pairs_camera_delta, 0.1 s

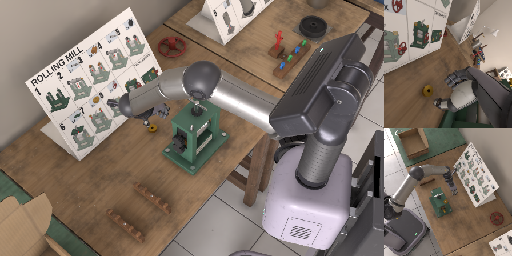R -122 -28 1471, 0 59 81, 59 -65 48, 42, tips 12 12 104, 18 67 105, 3 67 106, -10 67 103. Base. Camera 1241, 0 -59 -81

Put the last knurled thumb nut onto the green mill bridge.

position x=-5 y=+7 z=+18 rotation rx=+0.0 ry=+0.0 rz=-0.1 grip=+1 thumb thumb_x=+0 thumb_y=+0 thumb_z=+0 index index_x=+0 index_y=+0 index_z=+0 middle middle_x=+0 middle_y=+0 middle_z=+0 ring ring_x=+0 ring_y=+0 ring_z=+0 | base forward=+0 left=+0 turn_left=+0.0
